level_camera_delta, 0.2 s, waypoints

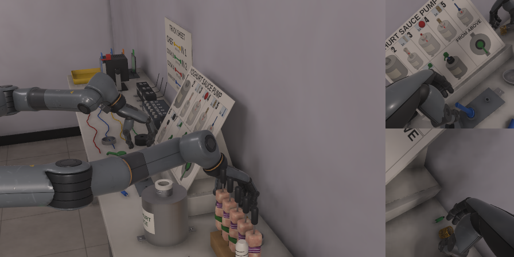R 85 705 1233, 2 100 -9, 86 3 50, 47, tips 17 15 124, 26 78 125, 6 79 124, -15 79 121. L -189 646 1545, 1 100 0, -97 1 -23, 39, tips 17 -19 124, 26 -74 125, 6 -74 125, -15 -74 121. Camera 1600, -1 36 93, 100 3 0

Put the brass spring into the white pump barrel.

R500500500500500500500t500500500i500500500m500500500r500500500 L500500500t500500500i500500500m500500500r500500500
